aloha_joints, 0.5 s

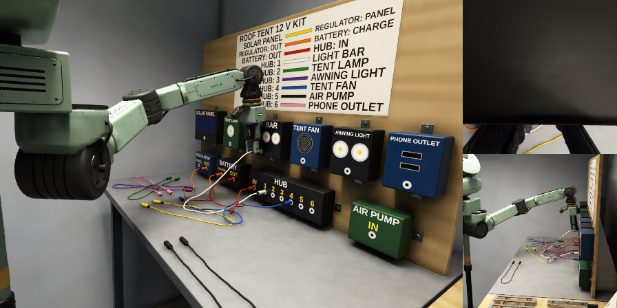R joints -57 105 77 69 -98 -100 -15, 817 211 210, 14 0 -99, 0 -100 0, 12. Torso joints 618. Base. Camera 176 -541 350, 58 80 -16, 81 -58 5
[-0.986, 1.837, 1.339, 1.201, -1.704, -1.741, -0.259, 0.10, 0.618, 0.000, 0.000, 0.000]

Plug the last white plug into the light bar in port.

[-0.991, 1.836, 1.336, 1.206, -1.704, -1.743, -0.262, 0.19, 0.618, 0.000, 0.000, 0.000]
